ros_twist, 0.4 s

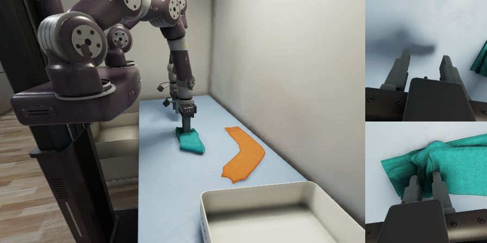R 329 119 836, 0 -1 -100, 15 -99 1, 22. L 295 298 863, 0 0 -100, 21 -98 0, 50. Base. Camera 257 -622 1236, 7 90 -44, 100 -9 -2

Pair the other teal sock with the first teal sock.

right_twist: {linear: {x: 0.000, y: 0.018, z: 0.073}, angular: {x: 0.00, y: 0.01, z: -0.01}}
right_gripper: {position: 0.027}
left_twist: {linear: {x: 0.004, y: -0.018, z: 0.000}, angular: {x: 0.01, y: -0.01, z: 0.00}}
left_gripper: {position: 0.050}
cmd_vel: {linear: {x: 0.000, y: 0.000}, angular: {z: 0.000}}
